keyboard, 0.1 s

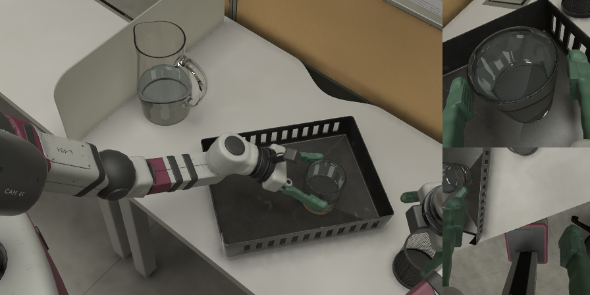R 312 776 388, 5 97 23, 13 22 -97, 100. L 218 1025 629, 90 44 -3, -3 0 -100, 100. Camera 1106, 2 82 57, 100 -2 0

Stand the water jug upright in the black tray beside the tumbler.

L> a10 r6 w3
